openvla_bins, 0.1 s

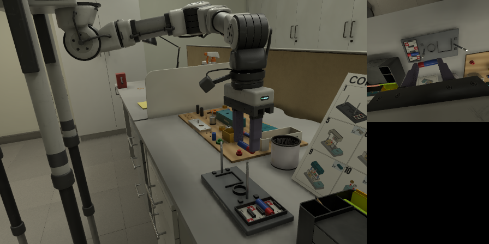R 137 41 557, 7 94 32, -37 -28 89, 48. Base. Camera 382, -7 -94 -32

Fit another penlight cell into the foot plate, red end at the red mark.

125 141 115 128 131 130 100 128 128 128
